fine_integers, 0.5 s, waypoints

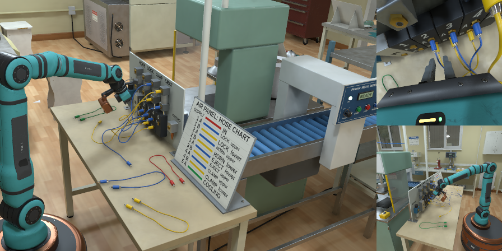R 720 68 126, 46 -14 -87, -40 -91 -6, 20. Camera -533 -1411 984, 68 59 -44, 68 -73 5
72001,6824,12613,29329,-6399,7754,1998

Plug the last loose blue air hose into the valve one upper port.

58752,3181,14658,23830,-15553,6393,2599
